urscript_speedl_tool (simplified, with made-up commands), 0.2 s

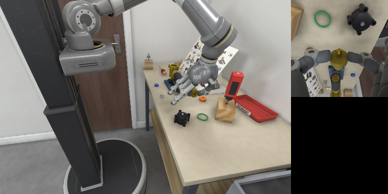R 217 355 559, -4 97 25, -99 -1 -13, 30, tips 0 -29 157, 30 103 173, 0 25 158, -30 103 173. Base. Camera 1295, -1 54 84, 100 1 0

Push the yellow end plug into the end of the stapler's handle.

speedl(in_tool([-0.208, -0.027, 0.067, 0.19, -0.21, -0.08]), a=5)
rq_move(229)
set_thumb([0.000, 0.000, 0.000])
set_index([0.000, 0.000, 0.000])
set_middle([0.000, 0.000, 0.000])
set_ring([0.000, 0.000, 0.000])
set_base([0.000, 0.000, 0.00])
